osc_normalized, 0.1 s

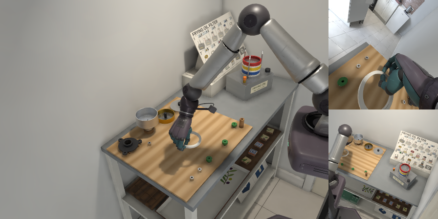R 535 96 963, 0 0 -100, 11 99 0, 0, tips 17 35 106, 19 54 108, 7 45 63, -10 43 56, -22 41 51. Base. Camera 198 854 1769, 39 -71 -59, -90 -42 -8

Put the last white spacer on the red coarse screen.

[-0.016, -0.126, 0.031, 0.002, -0.002, -0.112, 1.00, 0.000, 0.000, 0.000, 0.000, 0.000, 0.000, 0.000, 0.000, 0.000, 0.000, 0.000, 0.000, 0.000, 0.000, 0.000, 0.000, 0.000, 0.000]
